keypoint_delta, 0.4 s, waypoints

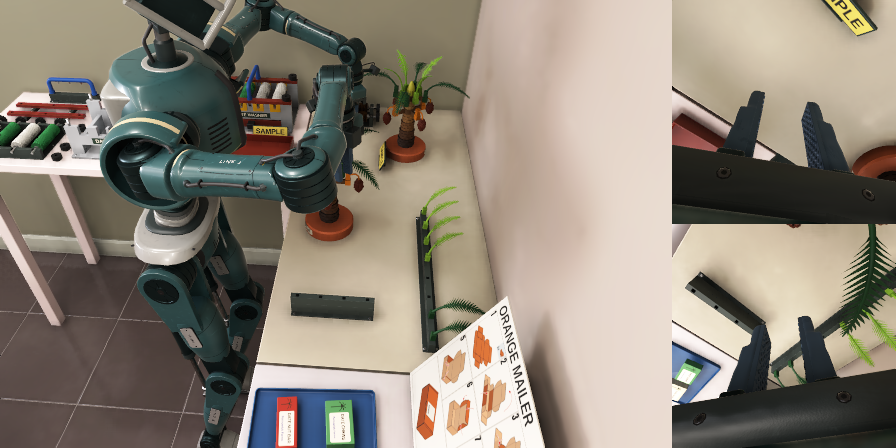R 17 681 943, 8 99 -6, 60 0 80, 26. L 45 812 1392, 0 100 1, 39 1 -92, 35. Base. Camera 1823, 0 66 75, 100 0 0

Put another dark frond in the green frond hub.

R563585397531498497500498512 L500500500 B500500500
